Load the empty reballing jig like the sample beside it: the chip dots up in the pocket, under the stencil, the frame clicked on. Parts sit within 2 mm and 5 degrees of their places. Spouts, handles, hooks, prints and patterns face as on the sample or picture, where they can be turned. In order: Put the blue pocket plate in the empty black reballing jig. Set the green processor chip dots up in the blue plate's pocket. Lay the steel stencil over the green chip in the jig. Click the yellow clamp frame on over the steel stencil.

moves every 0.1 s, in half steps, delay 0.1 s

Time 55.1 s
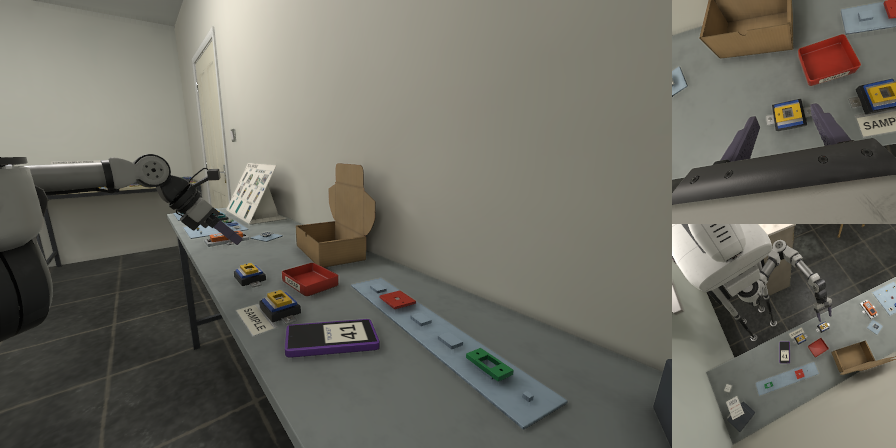C514 R437549426555574538556500417072e343509338

hold
hold
hold
hold
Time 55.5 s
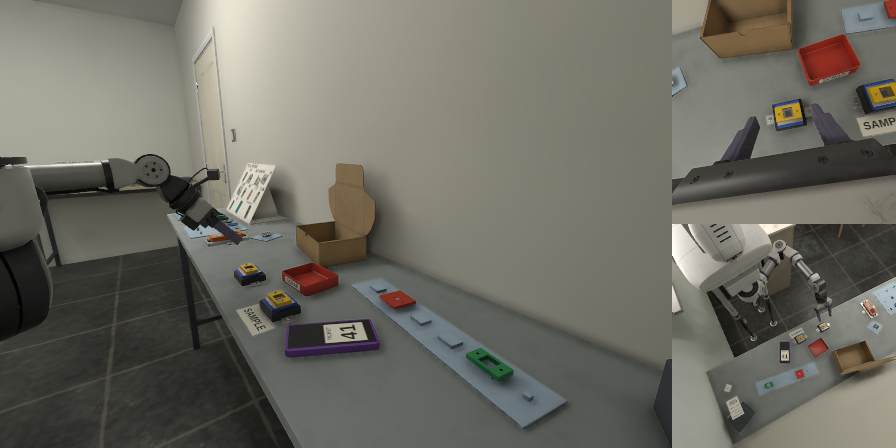C514 R437549426555574538556500417072e343509338

hold
hold
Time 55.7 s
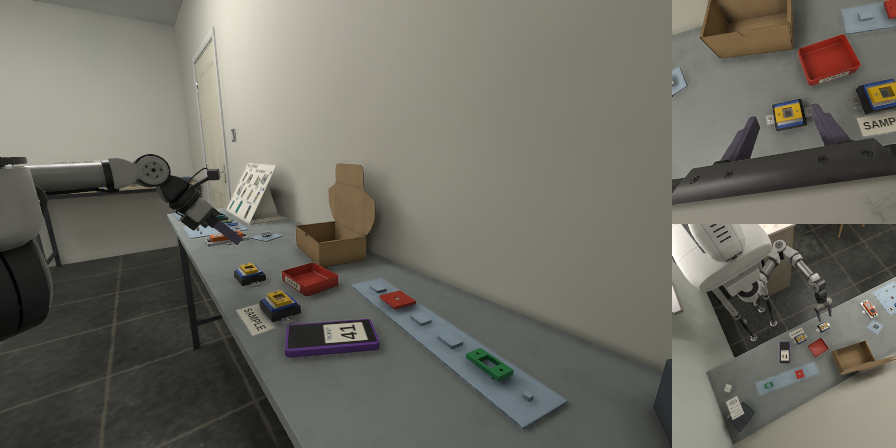C514 R437549426555574538556500417072e343509338

hold
hold
hold
hold
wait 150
done
